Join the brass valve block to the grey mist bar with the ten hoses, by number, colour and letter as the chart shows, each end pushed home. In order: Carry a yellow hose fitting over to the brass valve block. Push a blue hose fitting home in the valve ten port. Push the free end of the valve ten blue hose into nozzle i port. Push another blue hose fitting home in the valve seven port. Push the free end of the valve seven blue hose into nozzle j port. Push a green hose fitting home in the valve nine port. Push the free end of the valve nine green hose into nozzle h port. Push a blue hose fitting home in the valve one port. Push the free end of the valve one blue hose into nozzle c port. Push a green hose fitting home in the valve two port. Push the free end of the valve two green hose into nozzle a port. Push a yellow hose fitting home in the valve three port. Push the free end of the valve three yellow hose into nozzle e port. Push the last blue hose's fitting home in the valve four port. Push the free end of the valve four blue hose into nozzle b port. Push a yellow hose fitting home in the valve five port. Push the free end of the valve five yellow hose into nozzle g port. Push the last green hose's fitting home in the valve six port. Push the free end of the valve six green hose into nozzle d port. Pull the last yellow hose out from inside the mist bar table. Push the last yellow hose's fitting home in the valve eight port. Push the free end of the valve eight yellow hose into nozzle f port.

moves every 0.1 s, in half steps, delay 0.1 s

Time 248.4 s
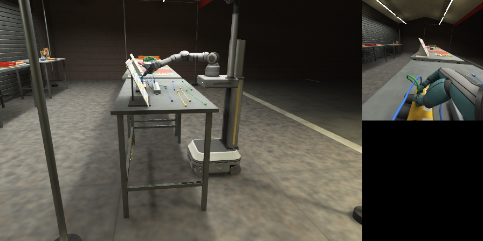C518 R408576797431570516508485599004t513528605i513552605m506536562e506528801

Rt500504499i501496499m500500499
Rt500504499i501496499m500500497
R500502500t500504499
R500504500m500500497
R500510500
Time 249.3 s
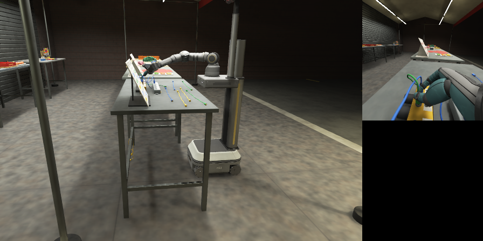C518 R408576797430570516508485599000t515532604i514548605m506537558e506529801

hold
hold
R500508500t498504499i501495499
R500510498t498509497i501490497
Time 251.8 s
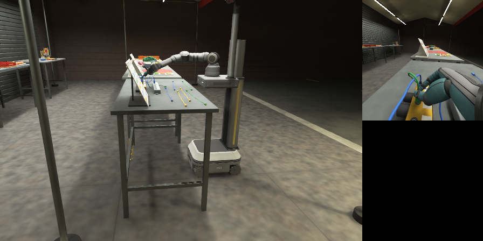C518 R408577797430569517508484598000t517535603i514549605m506538553e506529800

hold
R498510498
R498502500
R498500500
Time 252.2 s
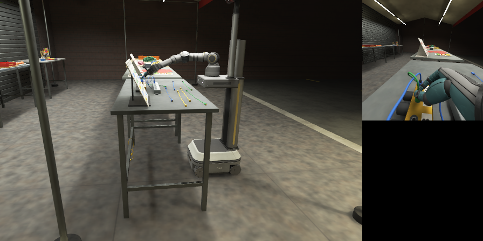C518 R408578796430569517509484598000t517535603i514549605m506538553e505530800

hold
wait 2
R500500500t499512496i503484494
R500498502t498506498i501490496m500500502
R500496502t497495500i499500499m500499506
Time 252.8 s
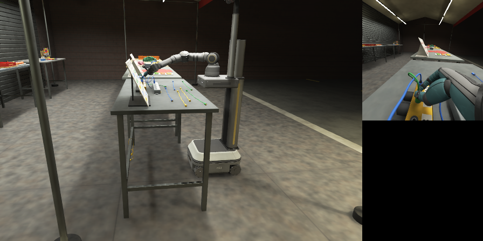C518 R408578796430570517508485598000t516534603i514549605m506538553e506529800

Rt497488501i498508500m500500507
R502494500t497487501i499509500m499499506
R504492499t498489501i499509500m499500504e503502509
R512486498t500496500i500504500
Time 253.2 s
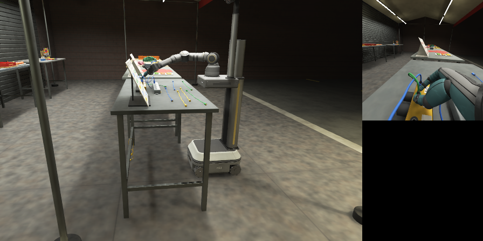C518 R408578796431570516508485599008t513525604i513554605m506537560e506528801

R521474497500498500500i500501500
R535438499500486500500m500500501
R546402503498472500500
R545386513496454497500e566402613
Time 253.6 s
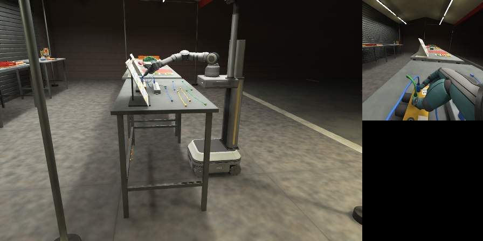C518 R410575796431570516507485599014t513521604i513558605m505537562e507526804

R533394523495440495500e581416619
R516420539495430495500
R509446550495426495500
R523470550495424495500
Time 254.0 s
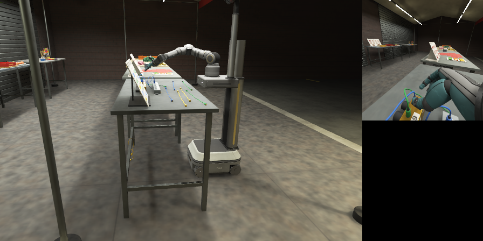C518 R416558798430571495480487597014t513521604i513558605m505537562e517513822

R546484543495422495500
R566492530495422495500
R578496522494422497500
R581500514492422497500
